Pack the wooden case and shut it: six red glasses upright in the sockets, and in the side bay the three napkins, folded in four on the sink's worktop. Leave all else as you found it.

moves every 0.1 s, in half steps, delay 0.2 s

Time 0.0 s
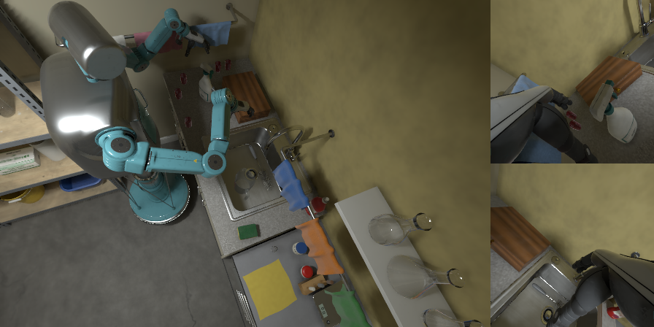C565 R533745417500600500593500537096t515488623i521606624m504606625e504707335 L475745514500600500407500463096t515512623i521394624m504394625e402744488

hold
R497500486500510500500
R493498463500524500500
R490496449500534500500
R490496444500536500500
R489498447500536500500e504488477
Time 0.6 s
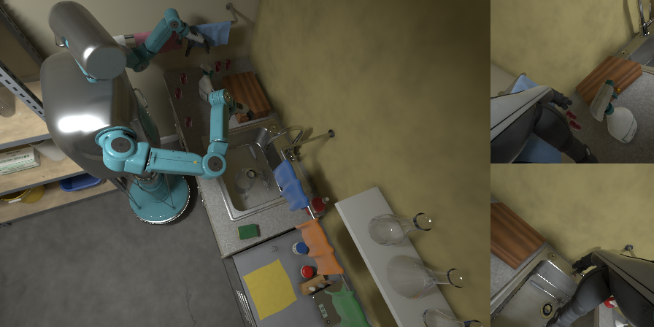C565 R532745413500600500596500527096t515488623i521606624m504606625e504707334 L475745514500600500407500463096t515512623i521394624m504394625e402744488

R489498447498536501500e505478476
R489498447498536501500e506474478
R490498444498536501500e505474476
R490498444500536500500e504476477
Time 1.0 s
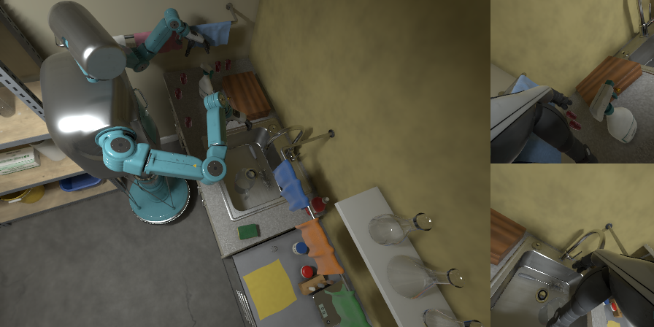C565 R529744401500600500600500500096t515488623i521606624m504606625e504705328 L475745514500600500407500463096t515512623i521394624m504394625e402744488

R489496447500536500500e503478480
R489498447498536501500e503478480
R491498446498536501500e502478478
R490498444498538501500e501476481
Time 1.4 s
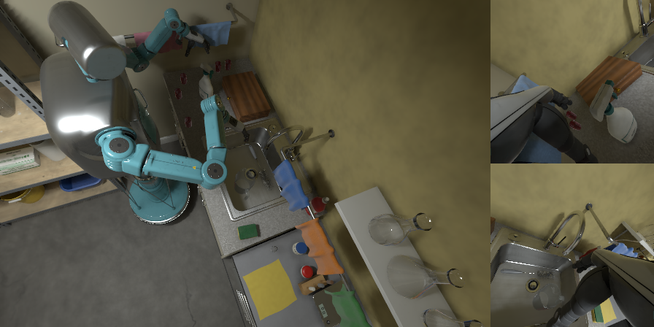C565 R527744389500600501597500474096t515488623i521606624m504606625e505701323 L475745514500600500407500463096t515512623i521394624m504394625e402744488

R488496445498536501500e500478479
R488496445498536501500e499478478
R489498447500536500500e499470478
R491498446500536500500e498464476
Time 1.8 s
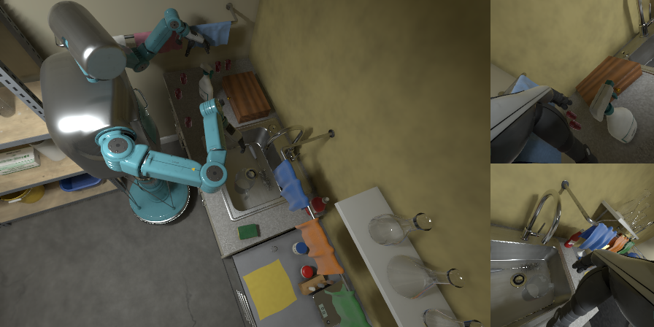C565 R525743378500600500586500449096t515488623i521606624m504606625e505696318 L475745514500600500407500463096t515512623i521394624m504394625e402744488

R491498446499536503500e497462474
R488496445499536503500e495466475
R488496445500538500500e494472476
R491496446500538500500e493472474
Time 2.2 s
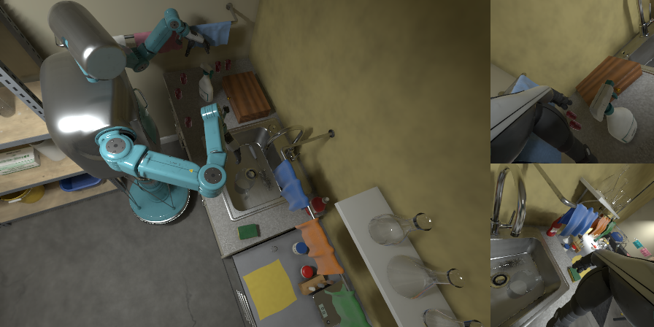C565 R522743365500600500567500426096t515488623i521606624m504606625e504687312 L475745514500600500407500463096t515512623i521394624m504394625e402744488

R491498446498536501500e492474473
R489498447498536501500e491482471
R489496447500536500500e487482468 Le501496497
R488498445500536500500e486482467 Le503500496
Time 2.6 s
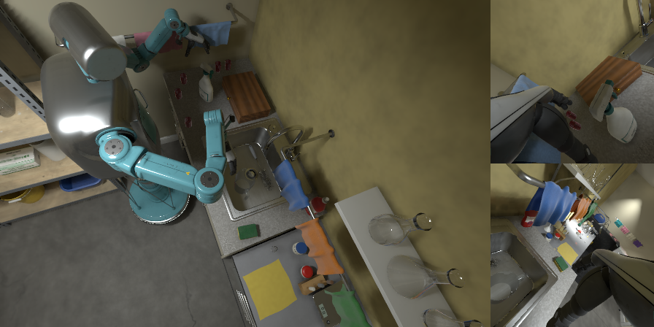C565 R520742354500600500548500412096t515488623i521606624m504606625e503683307 L475745514500600500407500463096t515512623i521394624m504394625e403745488

R490498444498536501500e485482469
R493498458498526501500e488486479
hold
R499500498
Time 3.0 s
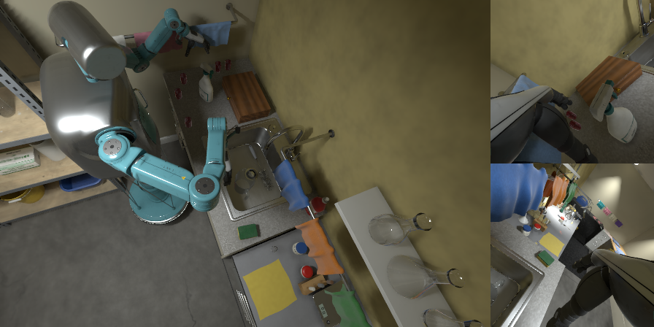C565 R518742343500600500523500403096t515488623i521606624m504606625e500680300 L475745514500600500407500463096t515512623i521394624m504394625e403744488

R501500502500500500500
R500500500
hold
Li499500500m500510500
Li497500500m500534493
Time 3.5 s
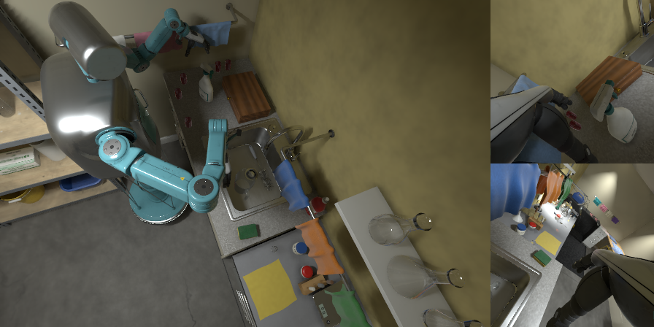C565 R517742342500600500521500402096t515488623i521606624m504606625e499679299 L475745514500600500407500463096t515512623i521394624m504394625e403745488

Li495500500m501555471
Li495500500m502551457
Lm502529460
hold
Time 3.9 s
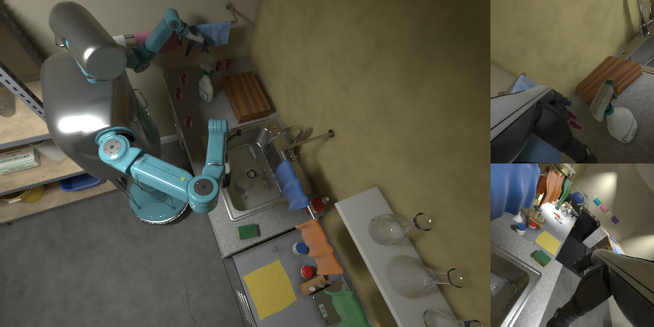C565 R517742342500600500521500402096t515488623i521606624m504606625e499679299 L475745514500600500407500463080t515512623i518395624m504439610e403745488

Lm500503491
Lm500501494
Lt500499500i500503501m500500496
L510490485501490497500t500497501
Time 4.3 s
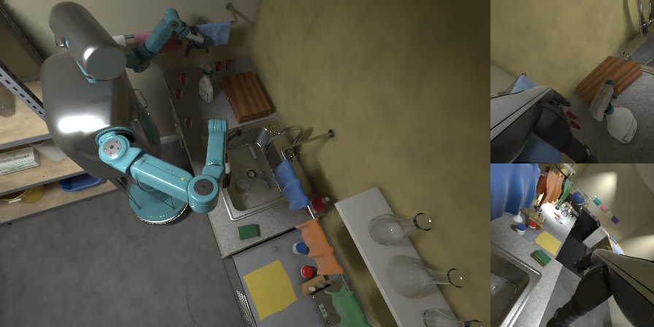C565 R517742342500600500521500402096t515488623i521606624m504606625e499679299 L475745514500600500407500463072t515512623i515395624m506457578e403745488

L524478469504478495500t500499500i500505501
L533470457503470494500t500495501i500505501
L536470453503468494500t500492502i500507502
L534474454503468494500t500497501i500502501
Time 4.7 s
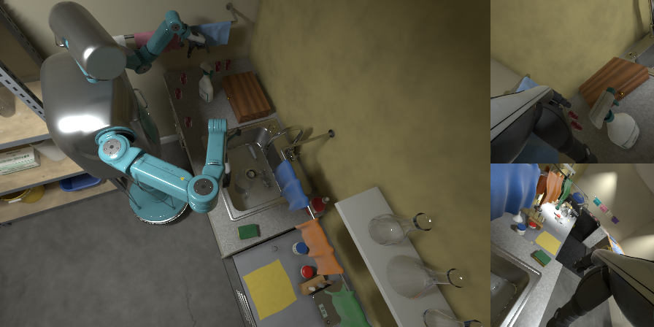C565 R517742342500600500521500402096t515488623i521606624m504606625e499679299 L478742510502600502412503453068t515510624i515399625m506456574e405745486

L533478457502470492500t500494500i500505500
L533484457501470493500t500497499i500502499
L534490458501468493500i500502499
L533496461498468492500t500496500i500503500
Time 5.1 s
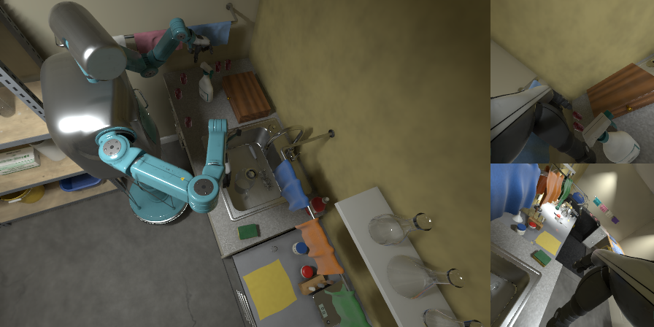C565 R517742342500600500521500402096t515488623i521606624m504606625e499679299 L486737500507600504425508434058t515503625i515405626m506456574e415745481

L533500461497468490500t500492501i500507501
L531502462497468490500t500480501i500520501m500500497
L531506462497468490500t500497500i500501500m501500500
L531506462497468490500t500499499i500499499m500500501
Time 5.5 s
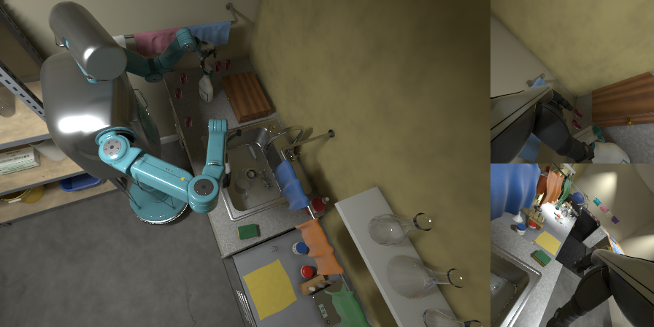C565 R517742342500600500521500402096t515488623i521606624m504606625e499679299 L493736492512599505443511418049t515497625i515410626m506456574e423745473

L533506461495468491500t500498499i500501499m500500501
L533504461495468491500t500503499i500496499
L531504462497468490500t500499500i500501500
L530506463497468490500i499500500
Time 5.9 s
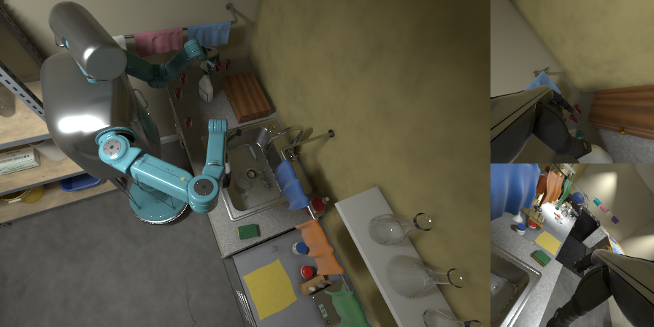C565 R517742342500600500521500402096t515488623i521606624m504606625e499679299 L500737484517598505465511407040t515490624i515416626m506456574e430744464

L530510463496468489500t500498500i500501500
L530516467496468489500t500497500i500504500e518488467
L528526473496470489500t500494500i501505500e513490482
L525540484497472486500t499500500i500499500e504496495
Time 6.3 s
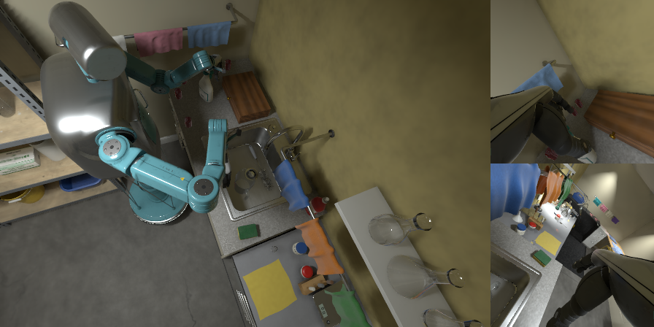C565 R517742342500600500521500402096t515488623i521606624m504606625e499679299 L507739476523597507489510401040t516491624i515415626m506456574e436742455

L522554490496474484500t500499500i500502500e496504505
L520568498497476483500t500490499i500511499m500500499e489508513
L518578504497476483500t500498500i500503500m500500501e485510515
L516584507497476481500m500500501e486508519
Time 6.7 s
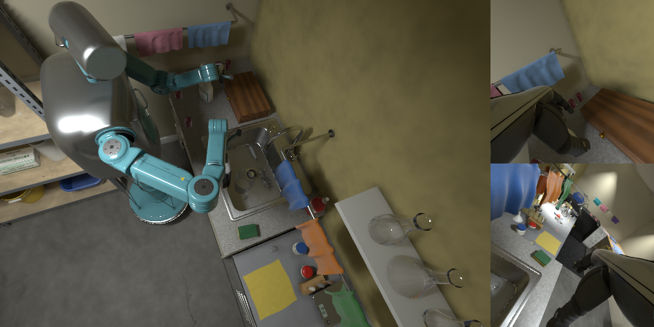C565 R517742342500600500521500402096t515488623i521606624m504606625e499678299 L512748473531594511511508401037t515488624i515417626m506456574e438741453

L516588507497478481500t500502500i500497500m500500501e485510510
L515590510498478480500t500501500i500499500e490506506
L516588507498478480500e497502502
L511562508498484485500e501500502
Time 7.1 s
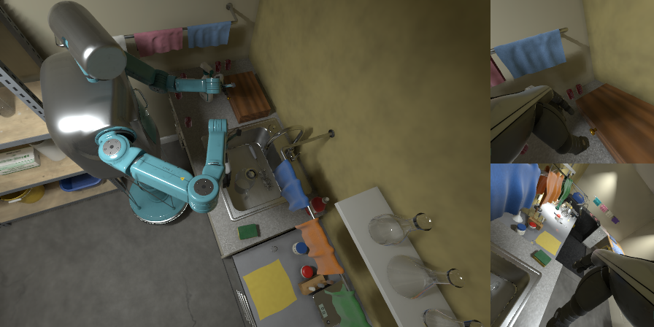C565 R517742342500600500521500402096t515488623i521606624m504606625e499678299 L516766474541590516528504404032t515485624i515421625m506456574e435742456

hold
hold
L500498500
L500500500
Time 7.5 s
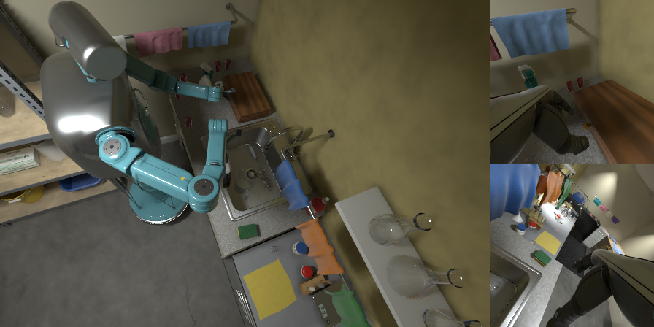C565 R517742342500600500521500402096t515488623i521606624m504606625e499678299 L518777476547586519537500407032t515485624i515421626m506456574e434743456

hold
L499500503 B500500499
L496500505500498500500 B500500497
L494500506 B500500496
L493500508500498500500 B500500495
L492500511500498500500 B500500494
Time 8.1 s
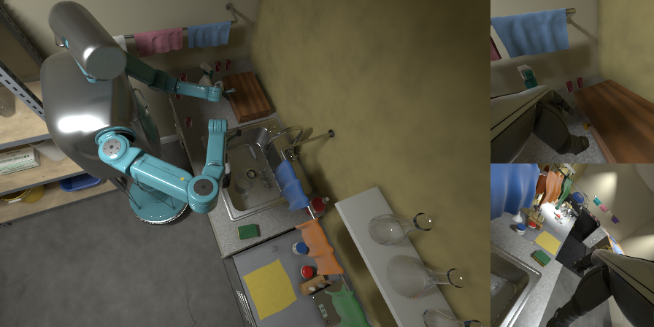C565 R517742341500600500521500402096t515488623i521606624m504606625e499678298 L518777476547586519537500407032t515485624i515421626m506456574e434743456

L491500512500496500500 B500500493
L489500513500496500500 B500500492
L485500515500496500500 B500500491
L485500518500496500500 B500500489
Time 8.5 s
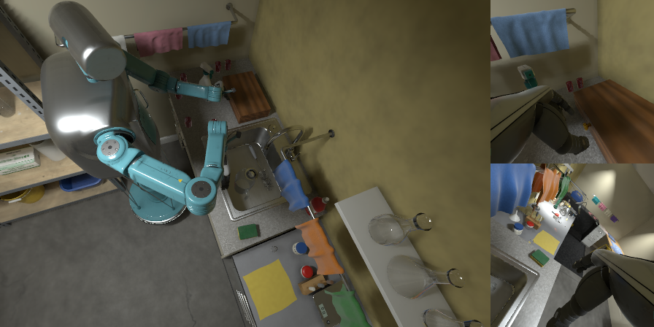C565 R516742339500600500519500402096t515488623i521606624m504606625e497678297 L518777476547586519537500407032t515485624i515421626m506456574e435743457

L486500519500494500500 B500500488
L484500520500494500500 B500500487
L482500521500494500500 B500500487
L481500524500494500500 B500500486
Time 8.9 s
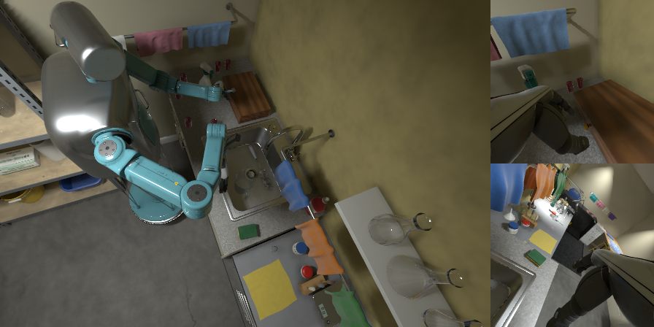C565 R515742336500600500516500401096t515488623i521606624m504606625e494678293 L518777476547586519537500407032t515485624i515421626m506456574e435745457

L481500527500494500500 B500500484
L478500526500494500500 B500500483
L476500527500492500500 B500500483
L475502530500492500500e487504521 B500500482
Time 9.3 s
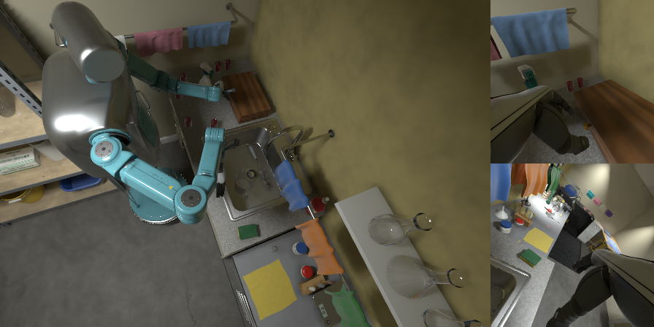C565 R512742330500600500511500401096t515488623i521606624m504606625e489678288 L519777476547586519537500407032t515485624i515421626m506456574e435747459

L475500532500492500500 B500500481
L475500532500492500500 B500500480
L473500533499492503500 B500500480
L471500534501490502500 B500500479
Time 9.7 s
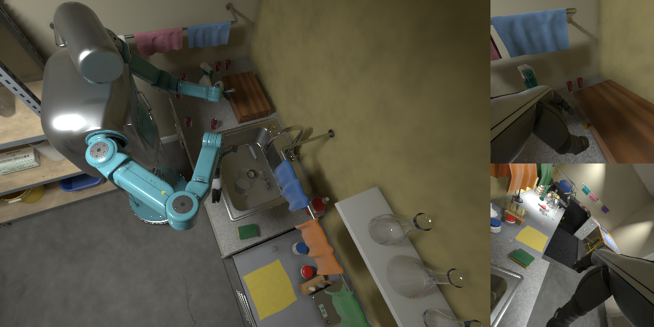C565 R509742325500600500506500400096t515488623i521606624m504606625e485678285 L518777476547586519537500407032t515485624i515421626m506456574e436747461

L471500534500490500500 B500500478
L469502535500490500500 B500500478
L470500537500490500500 B500500478
L469500538500490500500 B500500477
